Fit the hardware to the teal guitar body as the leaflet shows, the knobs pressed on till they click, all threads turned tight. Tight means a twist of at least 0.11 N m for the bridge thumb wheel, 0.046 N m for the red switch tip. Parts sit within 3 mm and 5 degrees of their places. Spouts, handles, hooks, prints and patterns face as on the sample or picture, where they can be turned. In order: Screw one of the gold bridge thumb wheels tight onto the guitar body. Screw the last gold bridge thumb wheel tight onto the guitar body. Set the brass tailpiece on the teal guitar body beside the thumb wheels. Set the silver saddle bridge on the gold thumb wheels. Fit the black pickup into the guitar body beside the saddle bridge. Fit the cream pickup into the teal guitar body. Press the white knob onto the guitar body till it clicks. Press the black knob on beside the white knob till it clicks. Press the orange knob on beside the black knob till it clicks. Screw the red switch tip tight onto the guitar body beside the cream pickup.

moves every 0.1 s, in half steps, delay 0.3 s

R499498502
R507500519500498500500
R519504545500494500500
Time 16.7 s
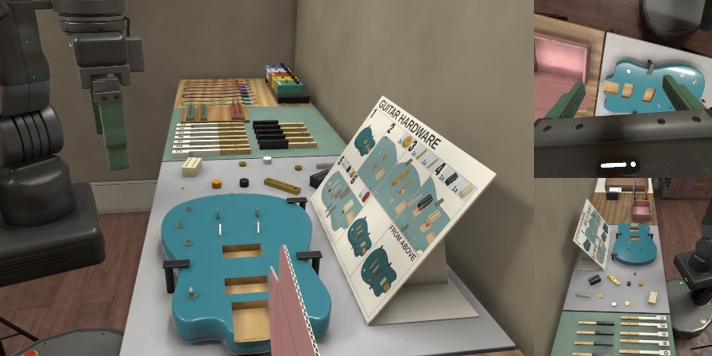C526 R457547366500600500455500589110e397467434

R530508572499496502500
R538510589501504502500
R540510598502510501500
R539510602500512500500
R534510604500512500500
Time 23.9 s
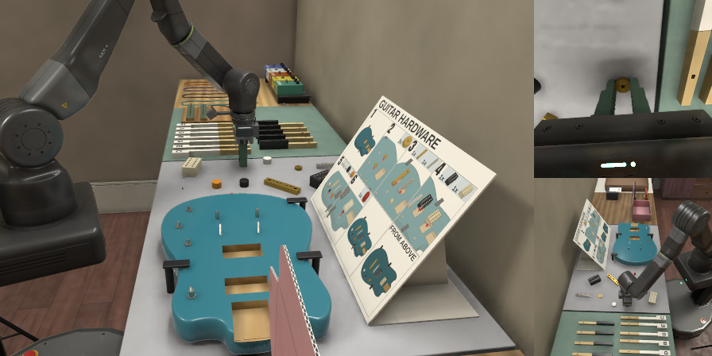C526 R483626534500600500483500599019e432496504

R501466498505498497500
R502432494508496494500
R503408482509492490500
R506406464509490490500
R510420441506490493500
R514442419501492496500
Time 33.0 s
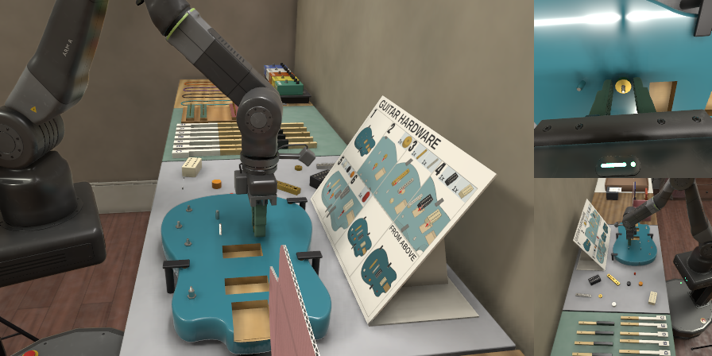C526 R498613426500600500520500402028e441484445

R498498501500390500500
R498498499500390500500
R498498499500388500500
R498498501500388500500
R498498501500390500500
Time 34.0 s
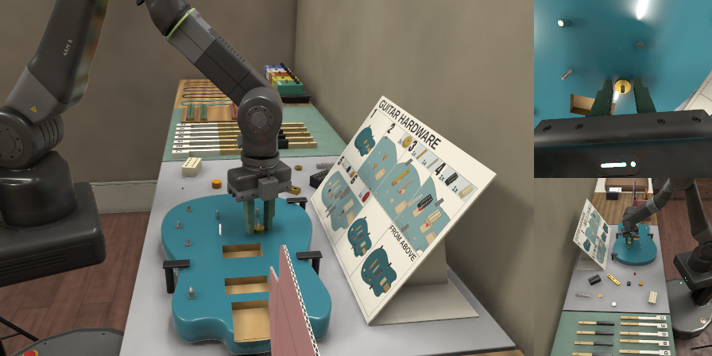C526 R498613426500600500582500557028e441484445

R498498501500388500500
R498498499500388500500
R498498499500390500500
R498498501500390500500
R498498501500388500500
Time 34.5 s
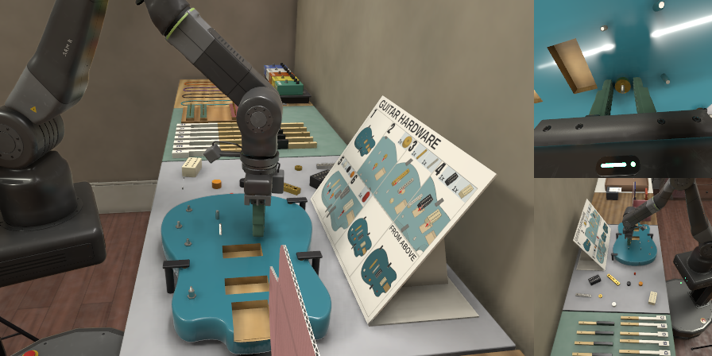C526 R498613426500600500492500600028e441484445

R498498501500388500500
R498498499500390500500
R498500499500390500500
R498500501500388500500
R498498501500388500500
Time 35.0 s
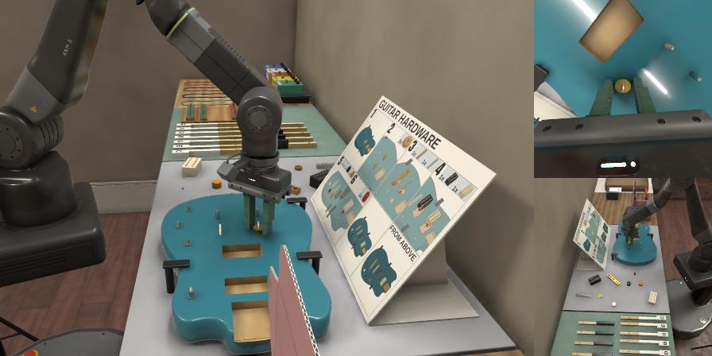C526 R498613426500600500410500543028e441484445

R498498501500390500500
R498498499501398498500
R498498499501434498500
hold
R498498501
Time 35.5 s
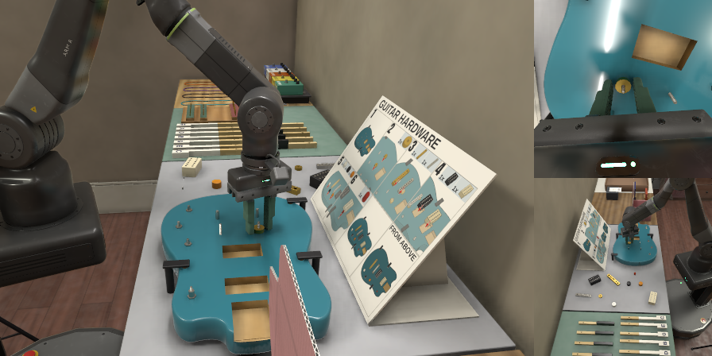C526 R498613426499600500417500444028e441484445

R498498501500500500472
hold
hold
hold
R498498501498508499500
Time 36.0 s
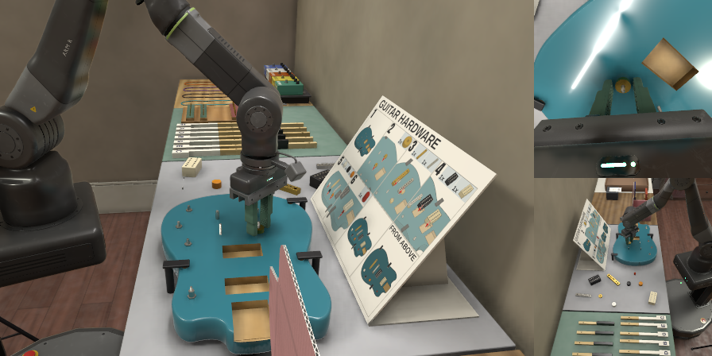C526 R498613426500600500437500422028e441484445

R498498501498546499500
R498498501500588500500
R498498501500608500500
R498498501500610500500
R498498501500610500500
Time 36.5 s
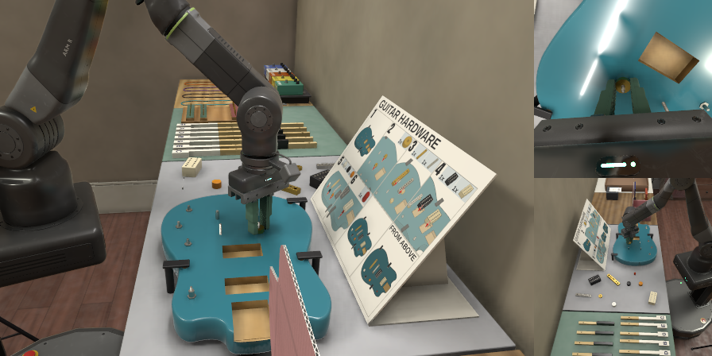C526 R498613426500600500421500439020e441484445

R498498501500612500500
R498498501500612500500
R498498501501610498500
R498498501501610498500
R498498501500612500500
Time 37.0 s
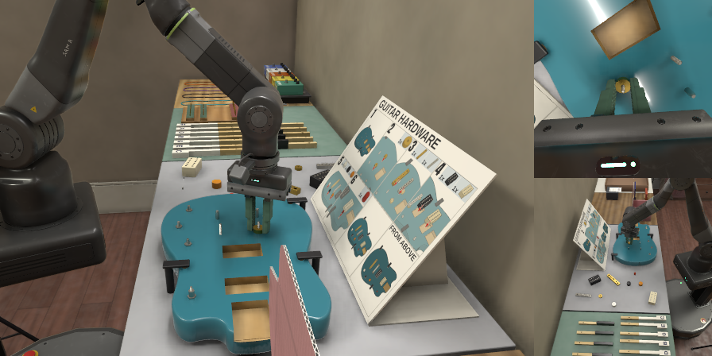C526 R498613426500600500407500538020e441484445

R498498501500612500500
R498498501500610500500
R498498501500610500500
R498498501500612500500
R498498501500612500500
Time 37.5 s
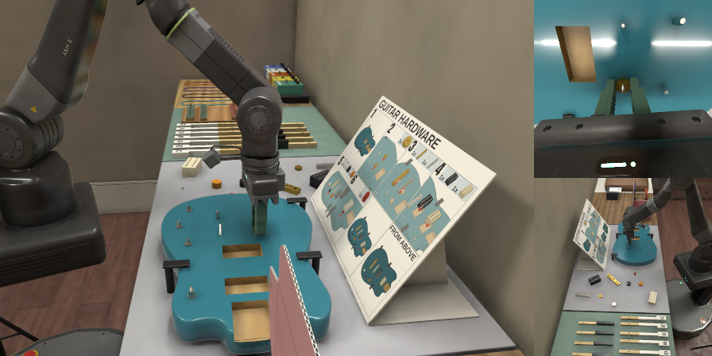C526 R498613426500600500486500599019e441484445

R498498501500610500500
R498498501500610500500
R498498501500612500500
R498498501500612500500
R498498501500610500500
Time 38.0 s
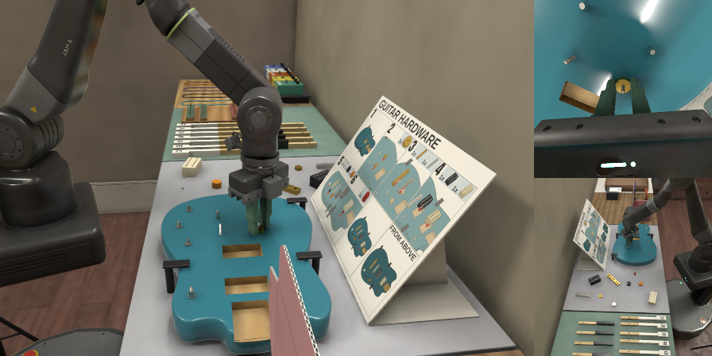C526 R498613426500600500578500562019e441484445

R498498501500610500500
R498498501500612500500
R498498501500612500500
R498498501500610500500
R498498501500610500500
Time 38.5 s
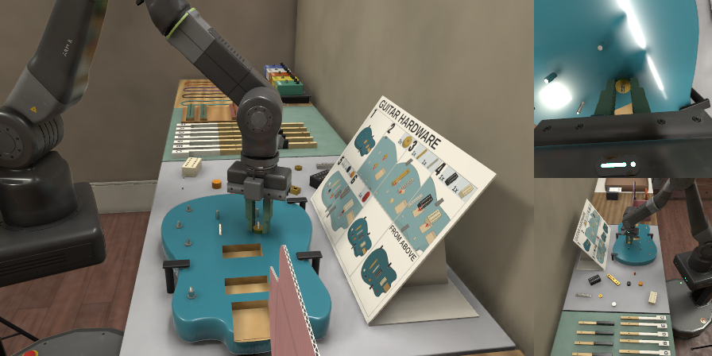C526 R498613426500600500593500464019e441484445

R498498501500604500500
R498498501500566500500
hold
hold
hold
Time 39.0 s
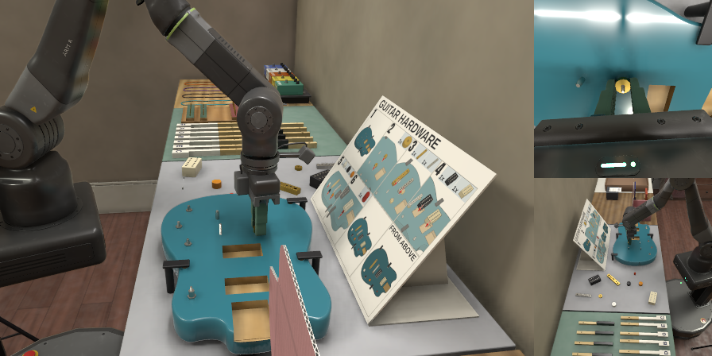C526 R498613426500600500522500402019e441484445

R498498501500500500510
R498498501500500500509
hold
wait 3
R498498499498476499500
R498498499498432499500
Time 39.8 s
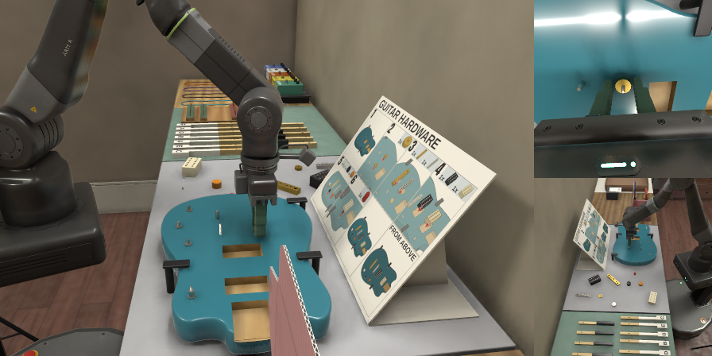C526 R498613426500600500518500402028e441484445

R498500501500400500500
R498500501500390500500
R498498499500390500500
R498498499500390500500
R498498501502388501500
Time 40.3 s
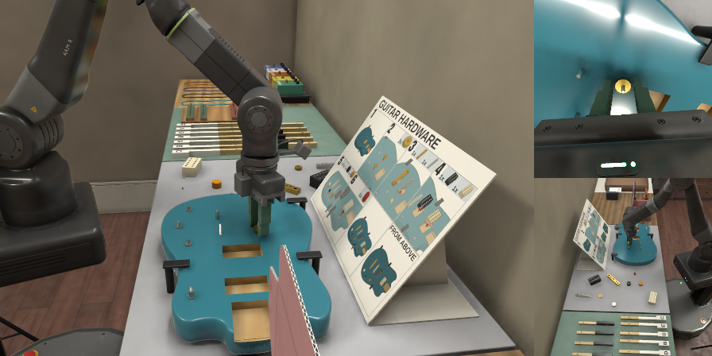C526 R498613426500600500558500419028e441484445

R498498501502388501500
R498498499500390500500
R498498499500390500500
R498498501500388500500
R498498501500390500500
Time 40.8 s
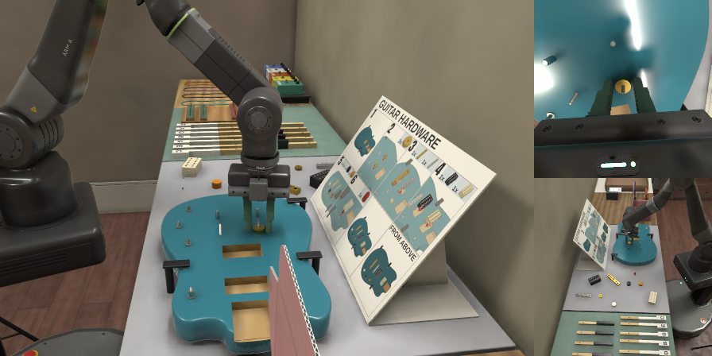C526 R498613426500600500600500509028e441484445

R498498501500390500500
R498498501500388500500
R498498499500388500500
R498498499500390500500
R498500501500390500500
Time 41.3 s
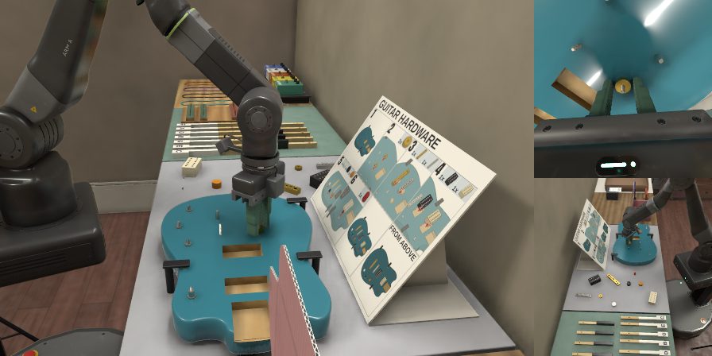C526 R498613426500600500543500590028e441484445

R498500501500390500500
R498498501500390500500
R498498499500390500500
R498498499500388500500
R498498501500388500500
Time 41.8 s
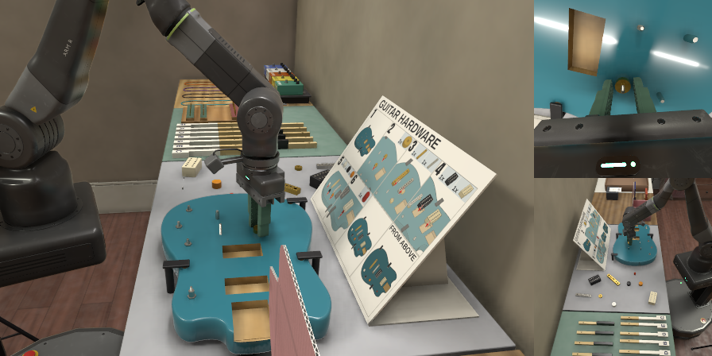C526 R498613426500600500444500583028e441484445

R498498501501390498500
R498498501501390498500
R498498499500390500500
R498498499500388500500
R498498501500414500500
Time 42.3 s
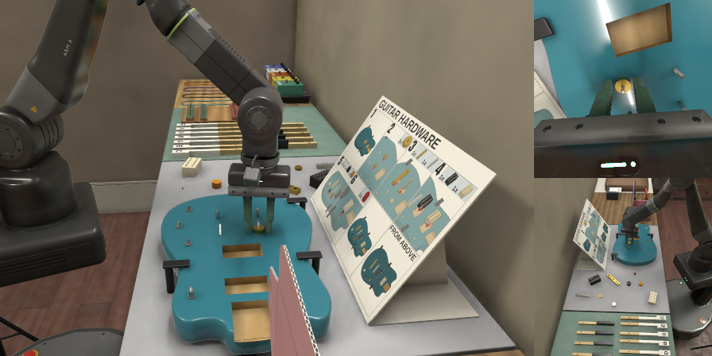C526 R498613426500600500400500493028e441484445

R498498501500458500500
hold
hold
R498498501500502500472
hold
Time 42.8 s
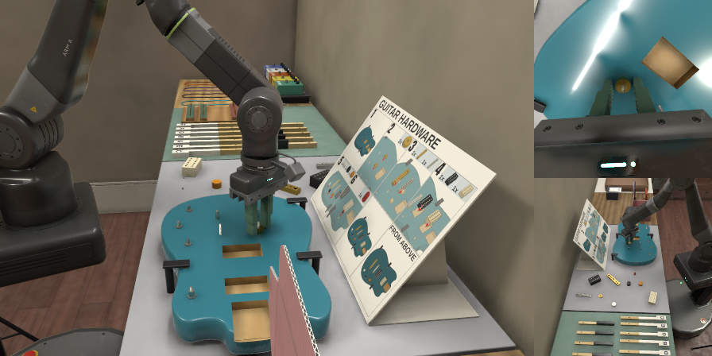C526 R498613426500600500436500423028e441484445

hold
hold
hold
hold
R498500499501524498500
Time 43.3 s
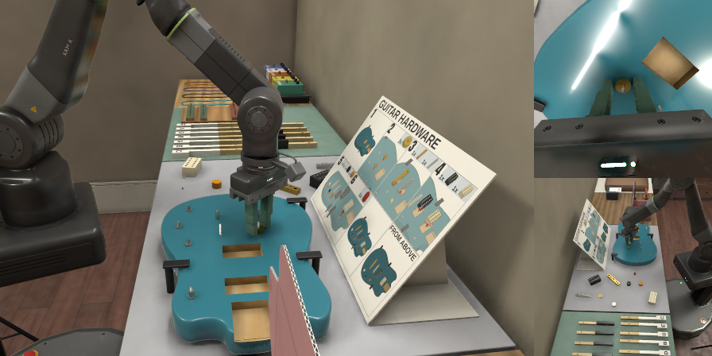C526 R498613426499600500436500423022e441484445

R498500499501568498500
R498500499500600500500
R498500499500610500500
R498500499498610499500
R498500499498610499500
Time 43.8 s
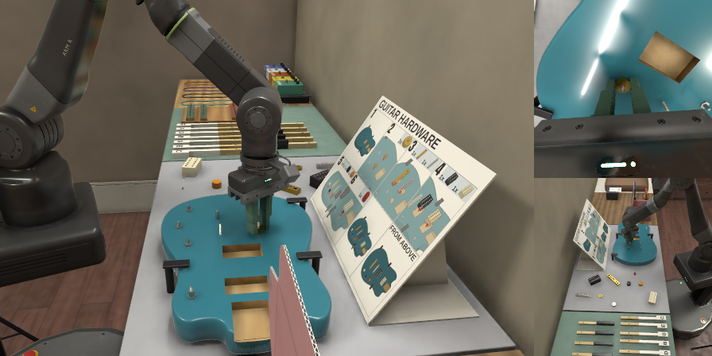C526 R498613426500600500420500440020e441484445

R498500499500612500500
R498500499500612500500
R498500499500610500500
R498500501500610500500
R498500501500612500500
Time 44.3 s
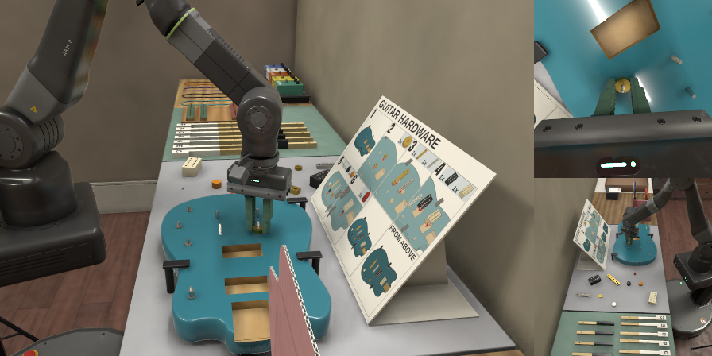C526 R498613426500600500408500538020e441484445

R498500501500612500500
R498500501500610500500
R498500501500610500500
R498500501500612500500
R498498501500612500500
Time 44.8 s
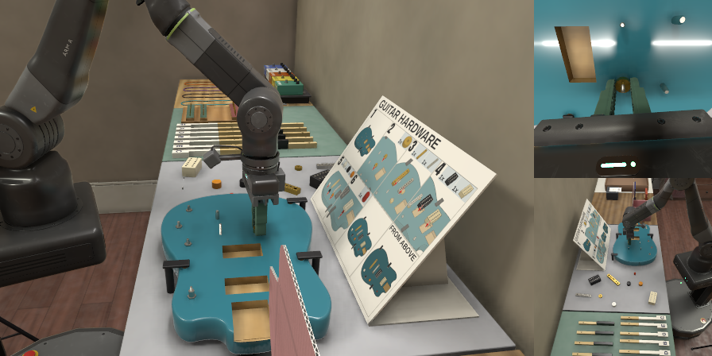C526 R498613426500600500487500599020e441484445

R498498501500610500500
R498500501500610500500
R498500501500612500500
R498498501500612500500
R498498501500610500500
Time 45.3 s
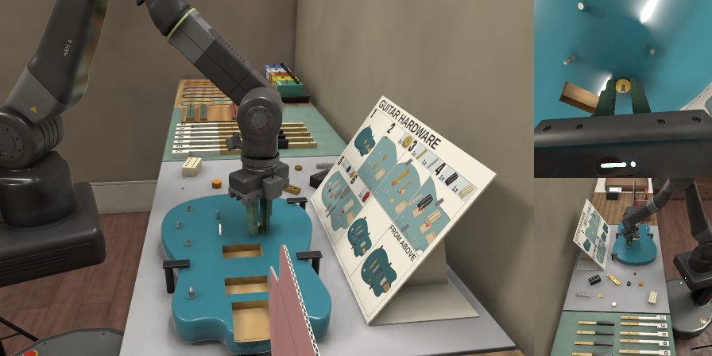C526 R498613426500600500579500562020e441484445

R498500501500610500500
R498500501500612500500
R498498501500612500500
R498498501500610500500
R498500501500610500500
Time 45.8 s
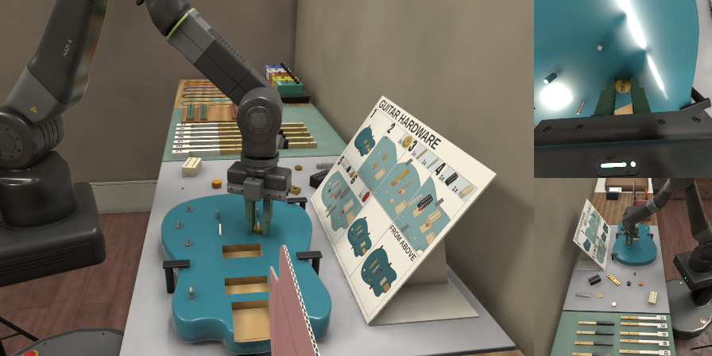C526 R498613426500600500593500463020e441484445

R499500502500586500500
R499498502500542500500
hold
hold
R498498501501500498510
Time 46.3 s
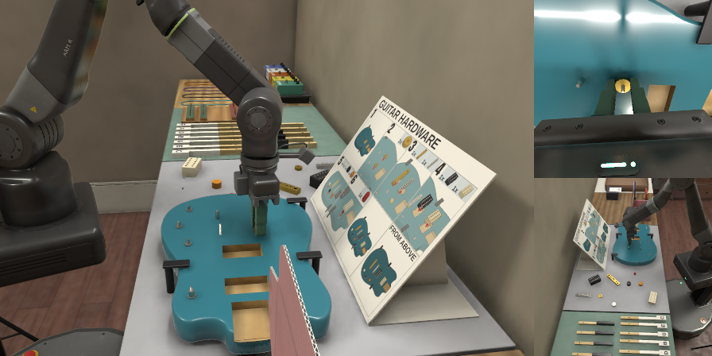C526 R498613426500600500522500402020e441484445

R498498501500500500509
hold
hold
R498500499501492498500
R498500499501454498500
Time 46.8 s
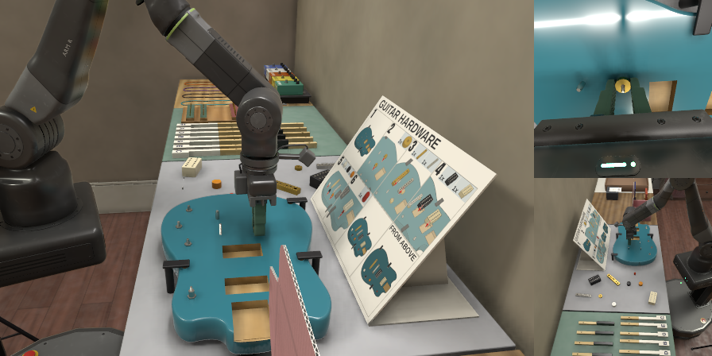C526 R498613426500600500517500401029e441484445

R498498499500412500500
R498498501500392500500
R498498501500390500500
R498498501500390500500
R500498500500388500500
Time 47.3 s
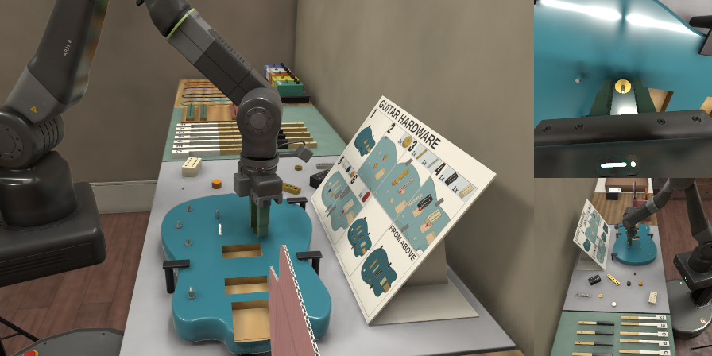C526 R498613426500600500549500413029e441484445

R498498499500388500500
R498498501500390500500
R498498501500390500500
R498498501500388500500
R498498499500388500500
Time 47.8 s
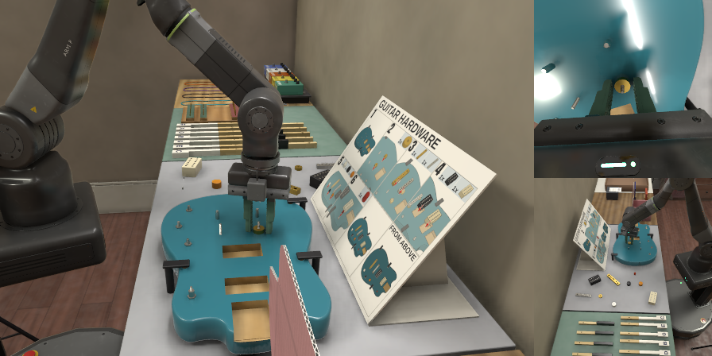C526 R498613426500600500600500498029e441484445

R498498499500390500500
R498500501500390500500
R498500501500388500500
R498498501500388500500
R498498499500390500500
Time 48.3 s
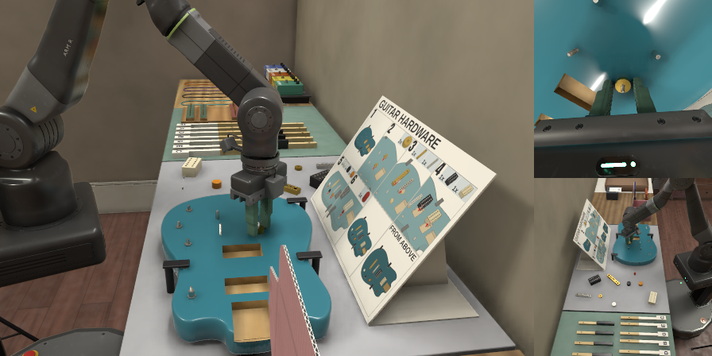C526 R498613426500600500552500585029e441484445

R498498499500390500500
R498498501500388500500
R498498501500388500500
R498498501500390500500
R498498499500390500500
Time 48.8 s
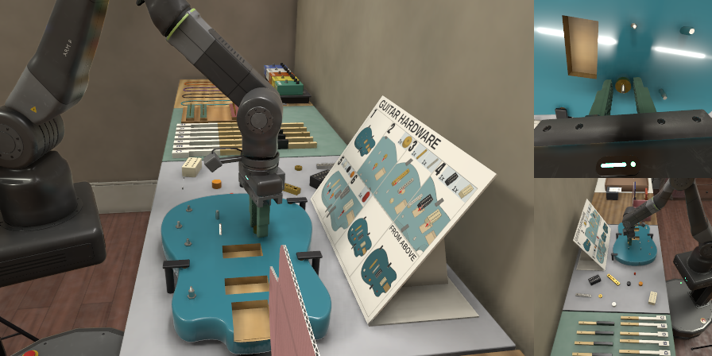C526 R498613426500600500453500588029e441484445

R498498499500390500500
R498498501500388500500
R498498501500388500500
R498498501500390500500
R498498499500398500500
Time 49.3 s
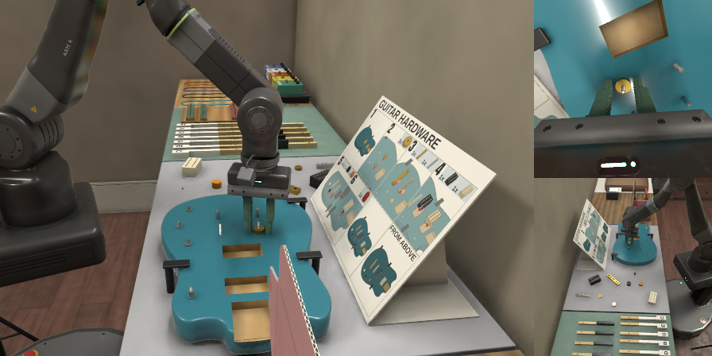C526 R498613426500600500400500504029e441484445

R498500499500434500500
hold
R498498501
R498498501501500498471
R498498501
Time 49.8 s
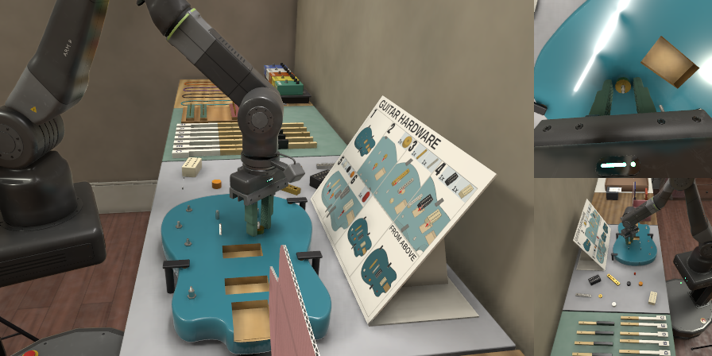C526 R498613426499600500435499424029e441484445

hold
hold
R498498501500508500500
R498498501500548500500
R498498501500588500500
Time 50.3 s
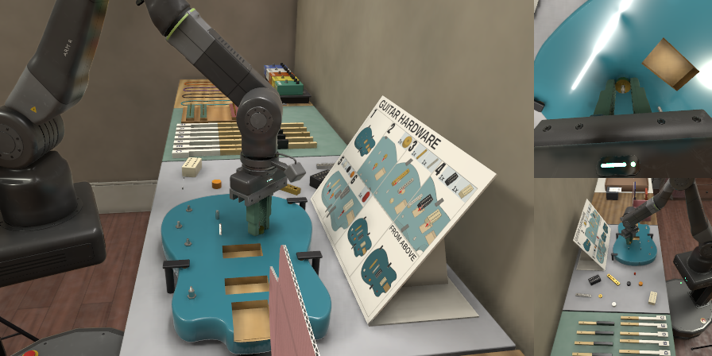C526 R498613426500600500437500423020e441484445

R498498501500606500500
R498498501500610500500
R498498501500612500500
R498498501500612500500
R498498501500610500500
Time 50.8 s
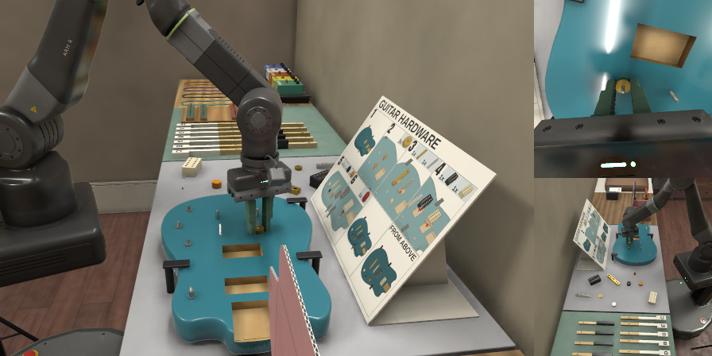C526 R498613426500600500406500467020e441484445

R498498501500610500500
R498498501500612500500
R498498501500612500500
R498498501500610500500
R498498501500610500500
